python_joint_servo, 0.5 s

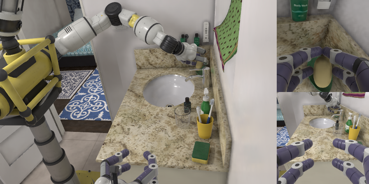R joints 41 50 -13 83 -55 90 -152, 729 -422 1048, 8 96 -27, 100 -9 -1, 50, tips 29 -38 234, 29 38 234, -29 37 234, -29 -38 234. L joints 112 30 -127 80 58 -75 -148, 1004 524 987, 56 59 -59, 81 -52 25, 0, tips 29 9 234, 29 -13 234, -29 -37 234, -29 37 234. Torso joints 561. Camera 909 -918 1657, -21 82 -53, 98 16 -14
right.servo_j([0.723, 0.867, -0.230, 1.442, -0.968, 1.573, -2.653])
right.gripper.move(0.050)
right.move_thumb(0.029, -0.038, 0.234)
right.move_index(0.029, 0.038, 0.234)
right.move_middle(-0.029, 0.037, 0.234)
right.move_ring(-0.029, -0.038, 0.234)
left.servo_j([1.962, 0.526, -2.215, 1.404, 1.012, -1.312, -2.576])
left.gripper.move(0.000)
left.move_thumb(0.029, 0.009, 0.234)
left.move_index(0.029, -0.013, 0.234)
left.move_middle(-0.029, -0.037, 0.234)
left.move_ring(-0.029, 0.037, 0.234)
torso.move(0.561)

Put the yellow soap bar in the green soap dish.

right.servo_j([0.722, 0.867, -0.229, 1.444, -0.968, 1.572, -2.653])
right.move_middle(-0.029, 0.038, 0.234)
left.servo_j([1.884, 0.435, -2.157, 1.168, 1.194, -1.430, -2.567])
left.move_thumb(0.029, 0.008, 0.234)
left.move_index(0.029, -0.010, 0.233)
left.move_middle(-0.029, -0.034, 0.233)
left.move_ring(-0.029, 0.035, 0.233)
